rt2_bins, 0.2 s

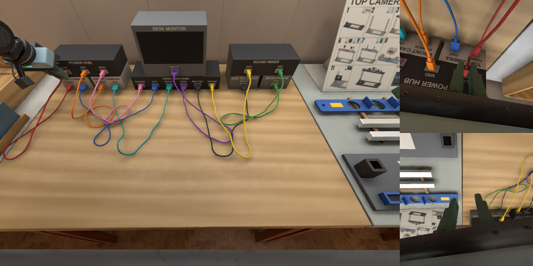R 464 -387 233, 25 7 -97, -26 97 0, 32. L 713 470 91, 52 0 -86, -1 100 0, 11. Base. Head 0 53. Camera 210 1 434, 60 0 -80, 0 -100 0

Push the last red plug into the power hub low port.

0 128 128 128 128 128 128 181 127 128 128 128 128 128 255 128 128 128 128 128
